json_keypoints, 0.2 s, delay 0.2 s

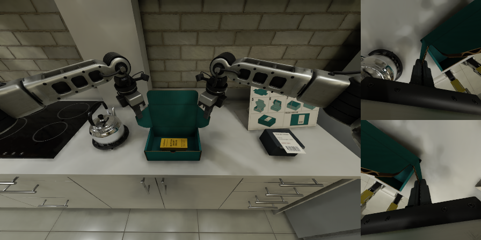R 519 -112 1003, 10 6 -99, 74 -67 3, 2. L 520 174 1004, 10 -6 -99, -75 -66 -3, 2. Base. Head 0 41. Camera 124 0 1324, 75 0 -66, 0 -100 0
{"right": {"points": [507.3, -119.7, 1122.5, 511.2, -104.6, 1003.0, 527.2, -119.3, 1003.7]}, "left": {"points": [508.0, 182.0, 1122.8, 511.8, 167.3, 1003.3, 528.0, 181.7, 1004.0]}, "base": [0.0, 0.0, 0.000], "head": [0.000, 0.722]}

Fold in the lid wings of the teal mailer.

{"right": {"points": [482.8, -94.2, 1119.3, 498.8, -81.1, 1000.7, 504.9, -100.2, 1001.1]}, "left": {"points": [483.8, 156.1, 1120.2, 499.3, 143.2, 1001.5, 505.8, 162.5, 1002.0]}, "base": [0.0, -0.1, 0.000]}
